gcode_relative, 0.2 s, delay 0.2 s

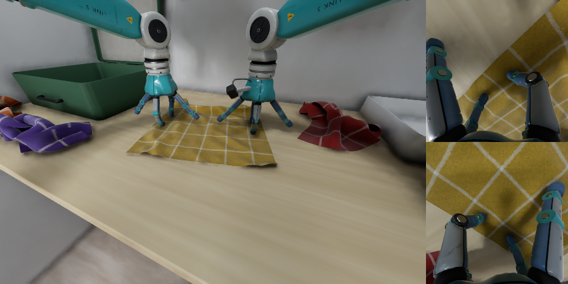R 557 -63 814, 0 0 -100, 100 -7 0, 49, tips 0 -31 123, 94 0 110, 0 31 123, -95 0 110. L 578 194 814, 0 0 -100, 100 -7 0, 50, tips 0 32 123, 96 0 109, 0 -32 123, -95 0 110. Base. Head 6 34. Camera 166 9 1014, 82 9 -56, 10 -99 0

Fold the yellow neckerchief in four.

T1 G91 G1 X0.0 Y0.0 Z0.0 A0.0 B0.0 C0.0 S43.3
T1 M100 (thumb) 0.0 4.8 0.2
T1 M100 (middle) 0.0 -5.1 -0.6
T2 G91 G1 X0.0 Y0.7 Z0.1 A0.0 B0.0 C0.0 S42.9
T2 M100 (thumb) 0.0 -4.6 0.5
T2 M100 (middle) 0.0 5.1 0.3
